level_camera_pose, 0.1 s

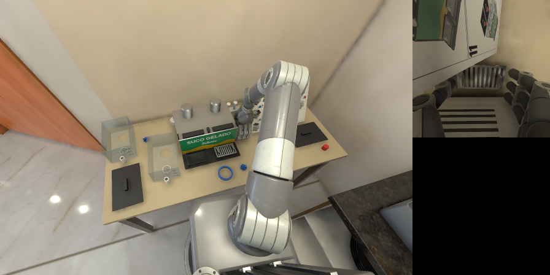R 214 880 672, -10 99 -4, 23 -2 -97, 112, tips 0 -68 176, 30 66 178, 0 67 178, -30 66 178. Base. Camera 921, 0 82 57, 100 0 0
R553720418490599496523498403112t500500500i500500500m500500500r500500500 B500500500

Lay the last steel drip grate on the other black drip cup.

R553722418490599496523498403112
